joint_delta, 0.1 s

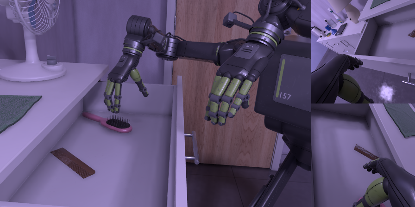R joints 72 79 -52 111 -93 86 -149, 423 -361 142, -21 11 -97, 98 4 -21, 96, tips 15 -12 123, 21 106 124, 4 106 125, -13 107 122, -28 104 102. L joints 111 16 -80 108 77 -99 89, 426 -16 229, 0 0 -100, -100 0 0, 96, tips 15 12 123, 21 -106 124, 4 -106 125, -13 -107 122, -28 -104 102. Torso joints 274. Camera 907 298 443, -62 -70 -35, -76 65 4

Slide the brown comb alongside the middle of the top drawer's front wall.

R609447394491491542527500 L500500501500501500500500
